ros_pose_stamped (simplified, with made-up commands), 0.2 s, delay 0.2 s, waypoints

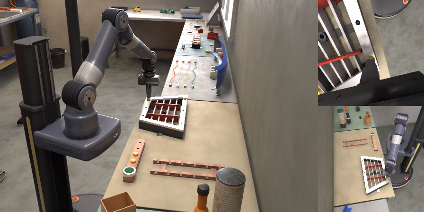R 146 488 864, 0 1 -100, -96 -28 -1, 0. Camera 864 -978 1579, -37 82 -43, 91 42 2
pose: {position: {x: 0.1464, y: 0.4881, z: 0.8636}, orientation: {x: -0.798, y: 0.602, z: 0.000, w: 0.004}}
gripper: {position: 0.0000}

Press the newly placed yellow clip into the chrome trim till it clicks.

pose: {position: {x: 0.1465, y: 0.4880, z: 0.8567}, orientation: {x: -0.798, y: 0.602, z: 0.001, w: 0.004}}
